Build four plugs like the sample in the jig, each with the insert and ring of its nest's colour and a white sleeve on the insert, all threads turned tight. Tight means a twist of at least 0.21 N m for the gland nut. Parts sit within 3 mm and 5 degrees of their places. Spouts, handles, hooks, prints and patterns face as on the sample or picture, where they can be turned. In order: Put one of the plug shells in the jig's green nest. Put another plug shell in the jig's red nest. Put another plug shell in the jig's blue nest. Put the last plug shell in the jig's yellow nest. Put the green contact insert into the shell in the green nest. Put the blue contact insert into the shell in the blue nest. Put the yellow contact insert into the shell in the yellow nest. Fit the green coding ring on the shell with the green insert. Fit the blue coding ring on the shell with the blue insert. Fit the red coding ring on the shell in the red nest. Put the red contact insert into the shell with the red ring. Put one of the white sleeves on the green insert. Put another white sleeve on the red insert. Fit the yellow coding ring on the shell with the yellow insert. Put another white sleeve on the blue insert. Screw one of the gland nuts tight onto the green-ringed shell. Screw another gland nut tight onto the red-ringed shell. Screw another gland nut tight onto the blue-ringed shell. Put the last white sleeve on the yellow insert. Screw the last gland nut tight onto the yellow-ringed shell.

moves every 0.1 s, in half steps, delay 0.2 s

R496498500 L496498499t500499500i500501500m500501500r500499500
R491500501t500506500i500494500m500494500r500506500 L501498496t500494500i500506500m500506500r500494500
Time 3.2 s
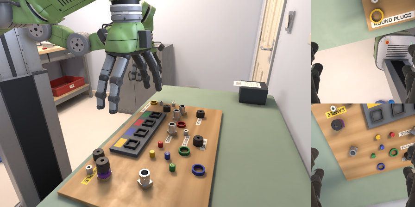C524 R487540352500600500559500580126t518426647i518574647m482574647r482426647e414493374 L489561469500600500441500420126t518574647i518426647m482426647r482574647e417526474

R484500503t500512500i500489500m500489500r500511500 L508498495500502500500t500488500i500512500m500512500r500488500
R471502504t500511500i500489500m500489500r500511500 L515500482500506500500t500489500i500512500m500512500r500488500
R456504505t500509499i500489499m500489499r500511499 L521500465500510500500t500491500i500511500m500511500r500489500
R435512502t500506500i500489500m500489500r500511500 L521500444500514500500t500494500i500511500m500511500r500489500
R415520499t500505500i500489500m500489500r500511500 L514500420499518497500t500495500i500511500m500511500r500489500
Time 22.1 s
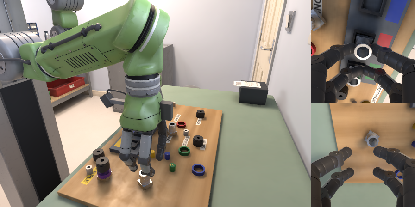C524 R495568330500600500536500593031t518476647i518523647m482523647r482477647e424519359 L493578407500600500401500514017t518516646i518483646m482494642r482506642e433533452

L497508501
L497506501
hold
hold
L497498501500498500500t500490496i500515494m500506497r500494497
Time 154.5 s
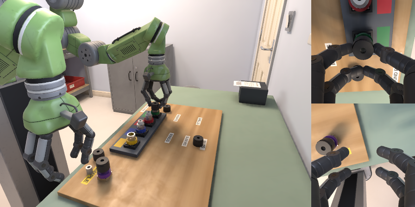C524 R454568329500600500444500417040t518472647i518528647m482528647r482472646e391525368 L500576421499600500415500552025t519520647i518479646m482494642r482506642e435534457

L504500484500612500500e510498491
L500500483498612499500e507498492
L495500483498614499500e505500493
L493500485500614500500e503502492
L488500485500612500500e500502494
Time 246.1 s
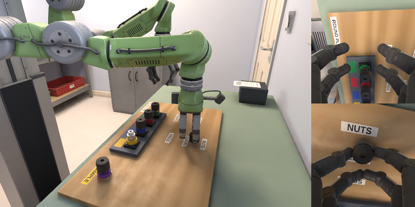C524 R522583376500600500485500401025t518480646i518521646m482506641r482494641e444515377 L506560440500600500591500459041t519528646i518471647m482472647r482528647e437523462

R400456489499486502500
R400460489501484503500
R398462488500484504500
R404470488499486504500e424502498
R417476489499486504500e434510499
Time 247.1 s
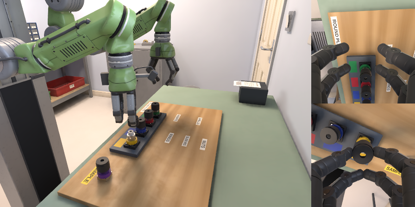C524 R478566371501600501507500400025t518480647i518521646m482506641r482494641e403523376 L506559440500600500591500459041t519528646i518471647m482472647r482528647e437523462

hold
R498500499499500502500
hold
R497498501
R497508501
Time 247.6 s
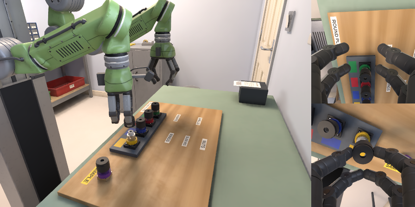C524 R476566371500600500508500400025t518480647i518521646m482506641r482494641e401523376 L506560440500600500591500459041t519528646i518471647m482472647r482528647e437523462

R499526502
R499534502
R500526500
R498518499
R497512501
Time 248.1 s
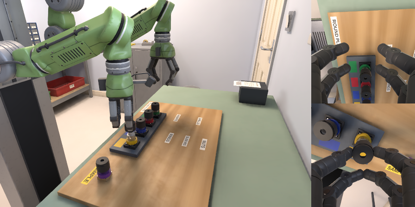C524 R476571371500600500508500400025t518480647i518521646m482506641r482494641e401525376 L506559440500600500591500459041t519528646i518471647m482472647r482528647e437524462

R496510500
R498508499
R499506502501512498500
R498502506501536498500
R498500510500566500500
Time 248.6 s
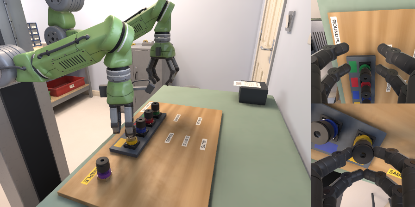C524 R476575371500600500508500400025t518480647i518521646m482506641r482494641e401528376 L506559440500600500591500459041t519528646i518471647m482472647r482528647e437523462

R501500513500592500500
R505500515500606500500
R508500514500610500500
R510500512500612500500
R512500509500612500500
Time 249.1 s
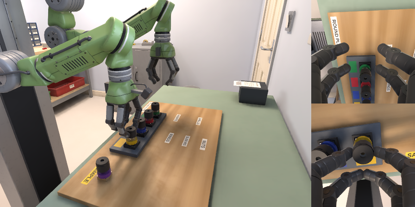C524 R477575374500600500446500416025t518480647i518521646m482506641r482494641e402532377 L506559440500600500591500459041t519528646i518471647m482472647r482528647e437523462

R513498505500610500500e519504501
R515500501500610500500e517494500
R513500499500612500500e520498499
R512498496500612500500
R512498491500612500500e516500497
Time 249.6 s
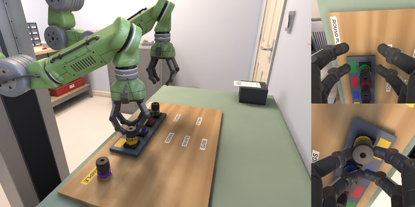C524 R481575376500600500400500503025t518480646i518521646m482506641r482494641e407534377 L506559440500600500591500459041t519528646i518471647m482472647r482528647e437523462

R510500489500610500500e512494496
R507500488500610500500e510498495
R503498486500610500500e510504495 Le503500499
R502498484500612500500e505500493
R499500485501612498500e502502494
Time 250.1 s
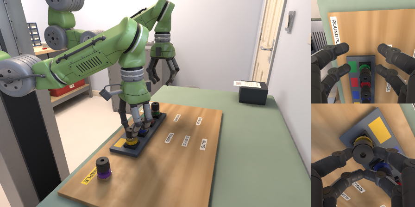C524 R485575373500600500451500587025t518480647i518521646m482506641r482494641e411534376 L506560440500600500591500459041t519528646i518471647m482472647r482528647e437523462

R495500485501610498500e498500493
R491498484500612500500e496498494
R488500485500612500500t501518493i499476491e493500495
R487500489500612500500e491500497
R484498492500612500500e489502496
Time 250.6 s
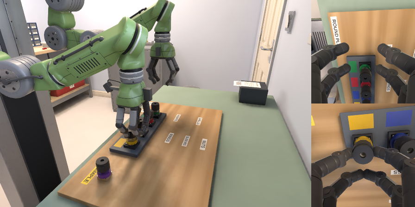C524 R484575369500600500550500587025t518480647i518521647m482506641r482494641e411534375 L506559440500600500591500459041t519528646i518471647m482472647r482528647e437523462

R483500494500612500500i499476490e488504498
R482500498500610500500t500517493i499475490e487502500
R480498501500610500500e489502502
R483500505500612500500e489508502
R484500509500612500500e489512502
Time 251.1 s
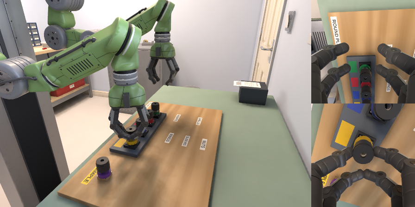C524 R481575367500600500600500501025t518480646i518521647m482506641r482494641e407535374 L506559440500600500591500459041t519528646i518471647m482472647r482528647e437523462

R486498510500600500500
R488500509500580500500
R493500506500552500500
R497500503500524500500
hold
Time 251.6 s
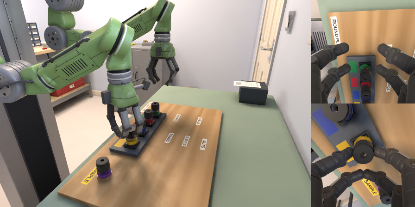C524 R477575369500600500561500421025t518480646i518521647m482506641r482494641e404538375 L506559440500600500591500459041t519528646i518471647m482472647r482528647e437523462

hold
hold
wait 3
R500500500
hold
hold
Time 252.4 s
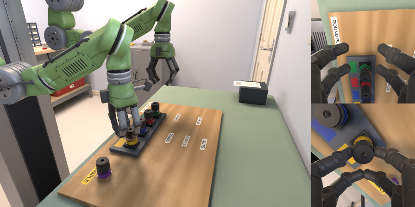C524 R477575369500600500552500415025t518480646i518521647m482506641r482494641e404539375 L506559440500600500591500459041t519528646i518471647m482472647r482528647e437523462

hold
R498500499t500509497i500487496m500496498r500504498
R498500499500496500500t500501500i500499500m500499500r500501500
R499498497500488500500t500499500i500501500m500501500r500499500
R499498497500478500500t500499500i500501500m500502500r500498500
R501498496500460500500t500498500i500502500m500502500r500498500
R505498493500440500500t500497500i500502500m500503500r500497500
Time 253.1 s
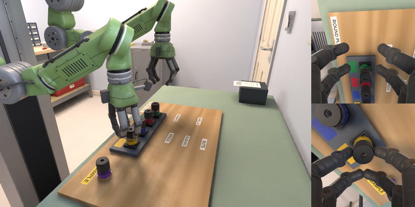C524 R477575369500600500556500417028t518479647i518523647m482507642r482493642e405539375 L506559440500600500591500459041t519528646i518471647m482472647r482528647e437523462

R510498491500418500500t500494500i500505500m500512503r500488503
R512498491500400500500i500504500m500514504r500486504
R514498497500390500500t500498500i500501500m500513504r500486504
R515498499500388500500m500509502r500491502
R515498501501390498500t500501500r500494501
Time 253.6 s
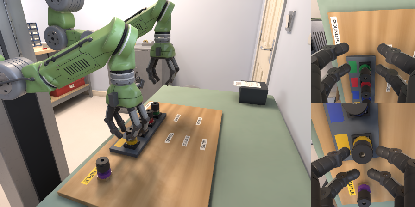C524 R479575367500600500594501465039t518473647i518527647m482517644r482484644e406535375 L506559440500600500591500459041t519528646i518471647m482472647r482528647e437523462

R513498505501390498500e508476501
R512498509500388500500
R511498510500390500500m500501501
R508496514501390498500
R505490517501390498500
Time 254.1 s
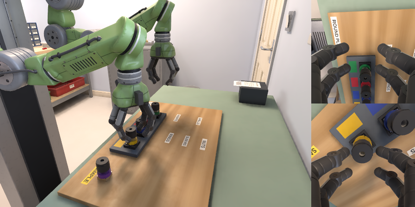C524 R484575368499600500578500563038t518473647i518527647m482525646r482474646e409529375 L506559440500600500591500459041t519528646i518471647m482472647r482528647e437523462

R500482517500390500500
R498476516500390500500
R496482516501390498500e498490506
R492494516500390500500e496506505
R489500513500390500500e494510504
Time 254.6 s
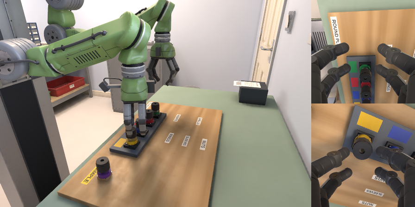C524 R485572372499600500486500599038t518473647i518527647m482526647r482474646e410523376 L506559440500600500591500459041t519528646i518471647m482472647r482528647e437523462

R485498512500388500500e490506503
R482498508500388500500e489506502
R483498506500390500500e487506501
R482500502500390500500e487508500
R481500499500388500500e487512500 Le503498499
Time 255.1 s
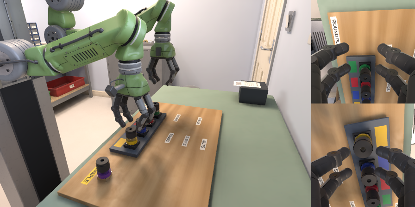C524 R483571375500600500408500539038t518473647i518527647m482526647r482474646e407524377 L506559440500600500591500459041t519528646i518471647m482472647r482528647e437523462

R482498496500388500500e488512498 Le503496499
R483502494500390500500e488508498
R485514488500390500500e486508497 Le500498500
R486526486500390500500
R488520485500388500500
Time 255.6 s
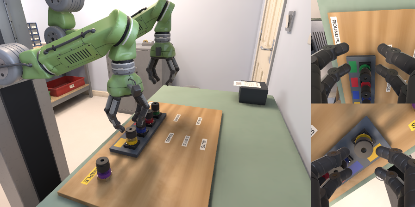C524 R478571375500600500419500442038t518473647i518527647m482526647r482474646e403527377 L506559440500600500591500459041t519528646i518471647m482472647r482528647e437523462

R493508485500392500500
R496500488500414500500
R497498490500440500500
R498498495500470500500
R498498499500490500500
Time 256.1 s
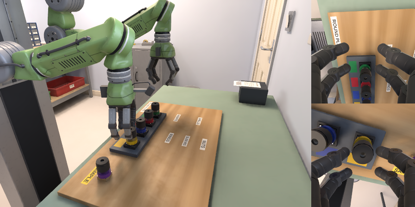C524 R476575371500600500501500400038t518473647i518527647m482526647r482474646e400525376 L506559440500600500591500459041t519528646i518471647m482472647r482528647e437523462

hold
hold
Rt500503500i500496500m500496500r500502501
Rt500509500i500490500m500491500r500508501
Rt500513500i500487500m500487500r500512501
Rt500512500i500489500m500489500r500512500
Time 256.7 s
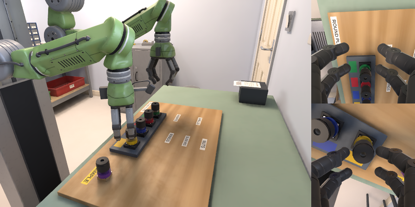C524 R476575371500600500515500401037t518474647i518526647m482526647r482474646e400524376 L506559440500600500591500459041t519528646i518471647m482472647r482528647e437523462

Rt500505498i500490496m500494497r500506497
Rt500510494i500480491m500489493r500511493
R498502499500504500500t500514492i500474487m500484491r500515491
R499500504500526500500t500516493i500476489m500487493
R499500508500552500500t500520493i500475490m500489496r500510496
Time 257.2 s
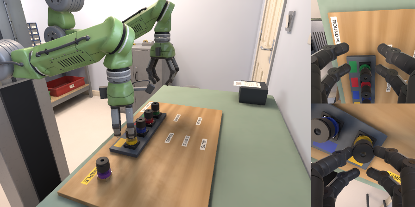C524 R476575371500600500515500401026t518479647i518521648m482511644r482488644e400524376 L506559440500600500591500459041t519528646i518471647m482472647r482528647e437523462

R500500513500580500500
R501500515500602500500
R505500515500610500500
R510500514500612500500
R511500510500612500500
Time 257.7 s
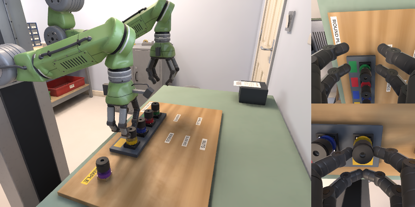C524 R477575373500600500459500409025t518480647i518520647m482505642r482493642e401528377 L506559440500600500591500459041t519528646i518471647m482472647r482528647e437523462

R512500507500612500500
R515500506500612500500
R516500502500612500500
R516500497500612500500
R513500494500612500500e520508499
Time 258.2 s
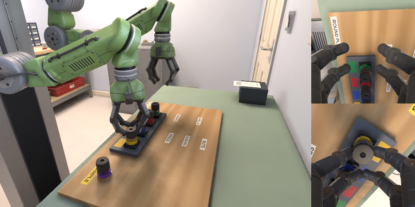C524 R480576376500600500401500489025t518480647i518521647m482505642r482493642e406533377 L506559440500600500591500459041t519528646i518471647m482472647r482528647e437523462

R512500491500612500500t500518493i500473489r500510496e516500497
R510500489500614500500e512500496
R507500486500614500500e510500495
R504500484500612500500e508504495
R502500484500612500500e507506494 Le503498499
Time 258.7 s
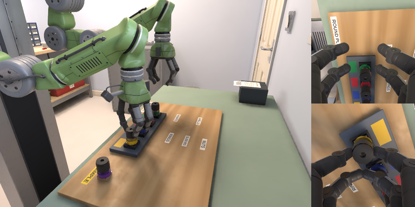C524 R484576374500600500440500580025t518480647i518521647m482505642r482493642e411535377 L506559440500600500591500459041t519528646i518471647m482472647r482528647e437523462

R499500485500612500500e500500494
R495500483500612500500e496498494
R491500484500614500500e491500495
R488500487498614499500e489502496
R484500490498612499500e486504497
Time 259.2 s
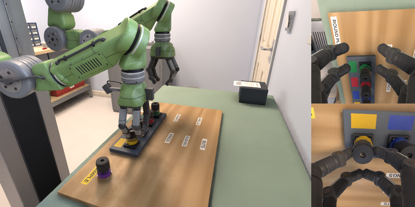C524 R485576369499600500539500592025t518480647i518521647m482505642r482493642e411535375 L506559440500600500591500459041t519528646i518471647m482472647r482528647e436522462

R484500492500612500500e488506498 L498498499
R482500496500612500500e485504499
R481500499500612500500e485502501
R482500502500614500500e484502503
R483500505500612500500e488508504
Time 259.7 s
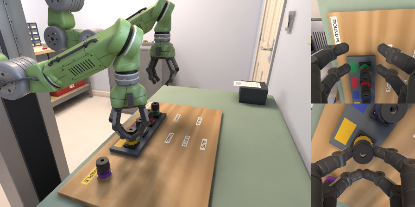C524 R481576367499600500599500513025t518480647i518521647m482505642r482493642e408535374 L506559440500600500591500459041t519528646i518471647m482472647r482528647e436522462

R485500507498608499500e489512502
R488500509498592499500
R491500507500570500500
R494500504500540500500
hold
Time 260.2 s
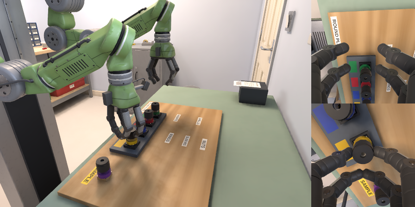C524 R478576368500600500566500425025t518480647i518521647m482505642r482493642e405538375 L506559440500600500591500459041t519528646i518471647m482472647r482528647e436522462

hold
R498500499500498500500t501514495i499480492m500493496r500507496
R498498499500494500500t500505499i500493498m500498499r500503499
R499498497500488500500t500499500i500501500m500501500r500499500
R501498496500478500500t500499500i500501500m500501500r500499500
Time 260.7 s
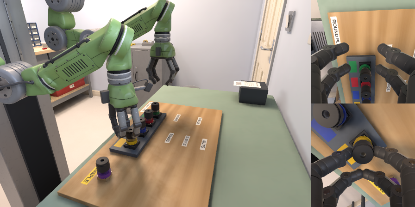C524 R477576369500600500552500415025t518480647i518521647m482505642r482493642e404539375 L506559440500600500591500459041t519528646i518471647m482472647r482528647e436522462

R502498494500460500500t500498500i500501500m500502500r500498500
R505498493500440500500t500498500i500502500m500502500r500498500
R509498493500418500500t500495499i500505499m500508501r500492501
R511498493501400498500t500494499i500506499m500515503r500486503
R514498497501392498500t500496499i500503499m500515503r500486503
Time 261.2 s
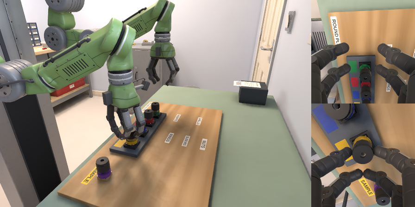C524 R478576368500600500575500434031t518477647i518524647m482507642r482491643e405537375 L506559440500600500591500459041t519528646i518471647m482472647r482528647e436522462

R515500499500390500500t501500500i500501500m500512503r500489503
R515498501500390500500t500502500i500499500
R513498505500390500500m500504501
R512498509500390500500i500499500r500498500
R510498512501390498500
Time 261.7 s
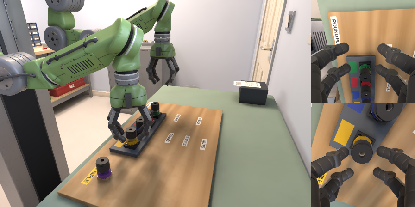C524 R482576367500600500597500526039t519473646i518528647m482524646r482476646e408532374 L506559440500600500591500459041t519528646i518471647m482472647r482528647e436522462

R508494514501388498500
R505490515500390500500
R503482516500390500500
R498476516500390500500
R494482517500390500500e498492506 Le503498499
